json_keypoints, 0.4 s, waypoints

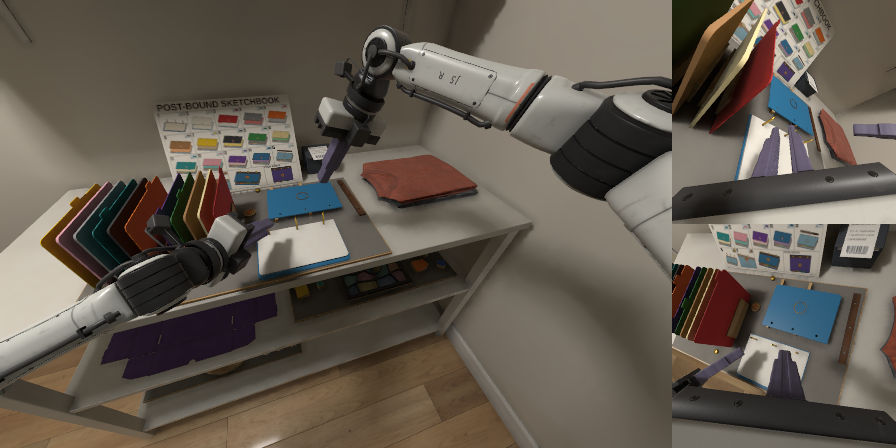R 626 -11 177, 20 40 -89, 37 -87 -31, 0. L 556 133 85, 86 -29 -42, 21 -56 80, 16. Base. Camera 154 -6 438, 75 -5 -66, -7 -100 0
{"right": {"points": [601.5, -59.1, 284.0, 621.9, -2.4, 179.8, 629.3, -19.9, 173.6]}, "left": {"points": [452.7, 168.0, 135.5, 559.4, 123.1, 99.1, 552.0, 143.5, 70.1]}, "base": [0.0, 0.0, 0.000]}

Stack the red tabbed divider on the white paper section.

{"right": {"points": [601.5, -59.4, 284.1, 621.7, -2.5, 179.9, 629.3, -20.1, 173.7]}, "left": {"points": [502.9, 174.0, 230.6, 582.7, 127.5, 151.9, 572.4, 156.4, 132.7]}, "base": [-0.3, 0.1, 0.000]}
